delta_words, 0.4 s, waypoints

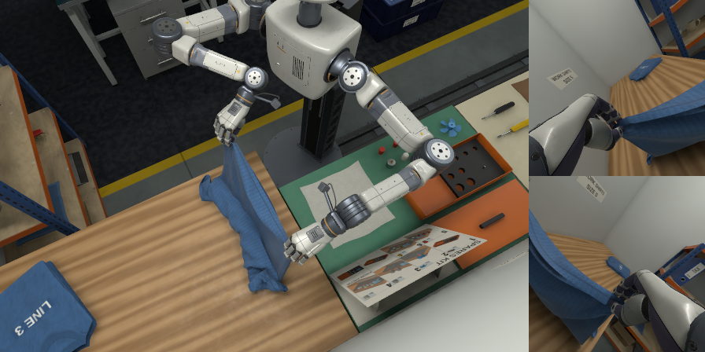R -159 1102 646, -22 94 -27, -60 -35 -72, 0, tips 18 46 121, 23 61 126, 4 60 124, -13 55 122, -28 57 109. L 41 1101 273, -31 94 -16, 83 35 44, 0, tips 17 -44 122, 22 -60 125, 4 -58 125, -12 -53 122, -28 -55 109. Base. Camera 2201, -4 91 42, 100 4 0

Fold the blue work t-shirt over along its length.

R left 20 up 70 near 7 tipnear 4 ccw 1 tipleft 3t501519490i498481493m500494498r500500500l500500500 L left 21 up 69 near 8 tipnear 2 tipleft 4t502478489i498518493m501508496r500500500l500500500 B500500500
